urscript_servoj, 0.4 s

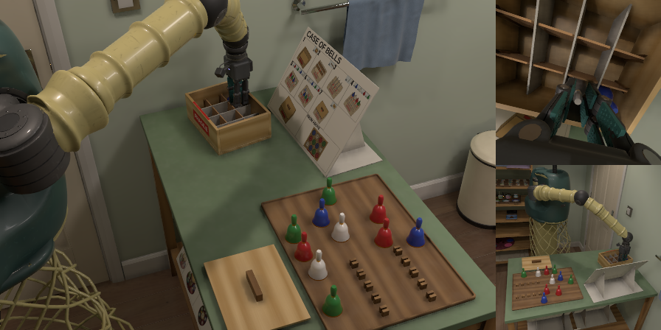R joints 102 -10 32 58 -38 -52 58, 878 148 82, 0 0 -100, 26 97 0, 20. Torso joints 737. Base. Camera -190 -1130 1125, 51 59 -62, 74 -67 -4
servoj([1.7843, -0.1811, 0.5660, 1.0168, -0.6664, -0.9155, 1.0145])
rq_move(210)
set_torso([0.737])
set_base([0.000, 0.000, 0.0000])

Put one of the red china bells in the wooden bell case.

servoj([1.8586, -0.1678, 0.5775, 1.0637, -0.6390, -0.9409, 1.0109])
set_base([0.000, 0.000, 0.0001])
